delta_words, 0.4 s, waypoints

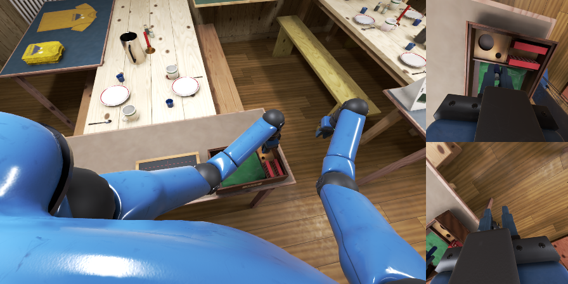R 506 706 464, 4 98 17, 98 0 -21, 22. L 244 733 406, 13 99 3, 22 0 -98, 13. Base. Camera 867, 0 86 51, 100 0 0

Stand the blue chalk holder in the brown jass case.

R left 1 L right 11 near 2 cw 1 close 3 B500500500
